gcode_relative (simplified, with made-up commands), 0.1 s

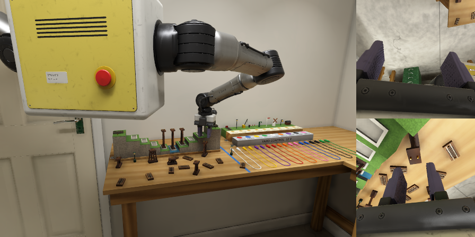R 514 -252 118, 0 0 -100, -25 -97 0, 35. L 302 410 602, 0 0 -100, 0 -100 0, 94. Base. Camera -502 -285 444, 96 16 -24, 16 -99 0

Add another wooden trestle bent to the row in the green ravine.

T1 G91 G1 X0.0 Y-0.1 Z-3.1
